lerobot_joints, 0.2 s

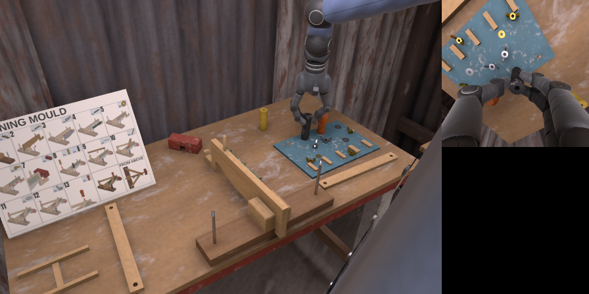R joints 96 58 -120 81 -66 6 69, 784 -607 915, 0 0 -100, 71 70 0, 14, tips 0 -19 175, 15 17 177, -15 18 177. Torso joints 827. Base. Camera 58 247 1593, 67 -45 -59, -58 -82 -3
{"j1.pos": 95.9, "j2.pos": 58.1, "j3.pos": -119.9, "j4.pos": 81.2, "j5.pos": -65.6, "j6.pos": 6.2, "j7.pos": 69.2, "grip.pos": 9, "thumb_x.pos": 0.0, "thumb_y.pos": -18.8, "thumb_z.pos": 175.2, "index_x.pos": 15.2, "index_y.pos": 17.0, "index_z.pos": 176.9, "middle_x.pos": -15.2, "middle_y.pos": 17.6, "middle_z.pos": 177.3, "t1.pos": 827.4, "forward.pos": 0.0, "left.pos": 0.0, "turn_left.pos": 0.0}

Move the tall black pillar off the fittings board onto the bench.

{"j1.pos": 98.5, "j2.pos": 58.4, "j3.pos": -120.6, "j4.pos": 82.4, "j5.pos": -67.2, "j6.pos": 6.8, "j7.pos": 69.6, "grip.pos": 0, "thumb_x.pos": 0.0, "thumb_y.pos": 3.0, "thumb_z.pos": 165.0, "index_x.pos": 15.2, "index_y.pos": 0.4, "index_z.pos": 170.4, "middle_x.pos": -15.2, "middle_y.pos": -0.4, "middle_z.pos": 169.9, "t1.pos": 826.5, "forward.pos": 0.0, "left.pos": 0.0, "turn_left.pos": 0.0}
